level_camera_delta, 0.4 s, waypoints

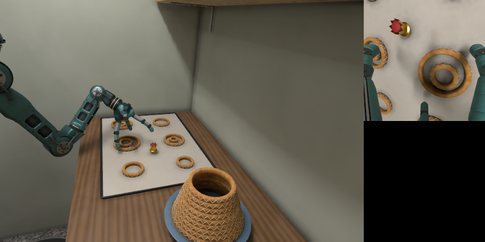R -194 520 905, 38 93 -5, -92 38 12, 148, tips 0 -94 147, 82 47 147, -82 47 146. Base. Camera 583, 3 43 90, 100 -7 0

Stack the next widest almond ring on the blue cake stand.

R502524500500500500498t500513505i480489509m517491508 B500500500
